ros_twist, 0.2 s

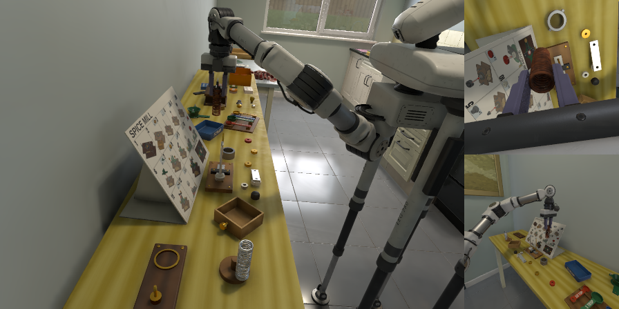R 747 -79 1122, 0 0 -100, -100 3 0, 30. Camera 664 874 1402, 1 -88 -48, -99 -6 8

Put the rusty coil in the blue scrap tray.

twist: {linear: {x: 0.048, y: -0.210, z: -0.062}, angular: {x: 0.01, y: -0.02, z: -0.10}}
gripper: {position: 0.000}
